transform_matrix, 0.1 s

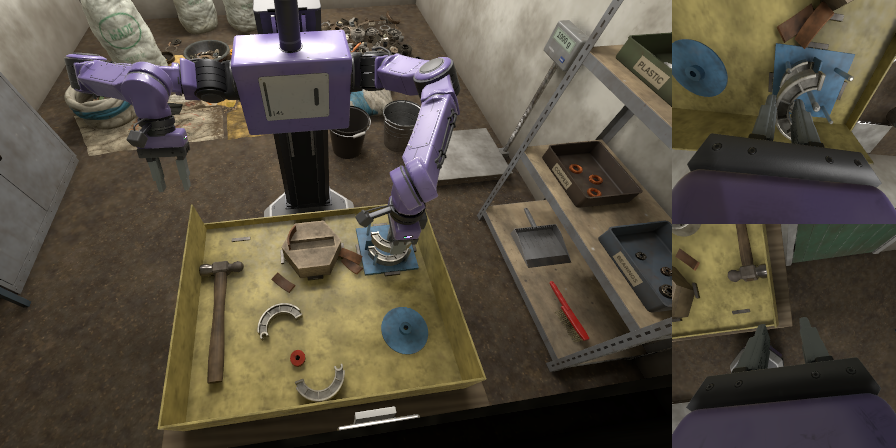R 454 -298 186, 42 -6 -91, 5 -99 9, 44. L 630 200 114, 0 0 -100, -100 5 0, 24. Base. Camera 991 15 756, -56 7 -83, 12 99 0
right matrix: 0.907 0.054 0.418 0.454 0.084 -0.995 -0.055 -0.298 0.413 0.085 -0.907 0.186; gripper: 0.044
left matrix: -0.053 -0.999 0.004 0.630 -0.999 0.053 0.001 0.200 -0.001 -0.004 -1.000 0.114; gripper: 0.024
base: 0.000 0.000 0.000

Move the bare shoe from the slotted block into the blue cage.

left matrix: -0.053 -0.999 0.008 0.629 -0.999 0.053 0.001 0.200 -0.002 -0.008 -1.000 0.112; gripper: 0.000
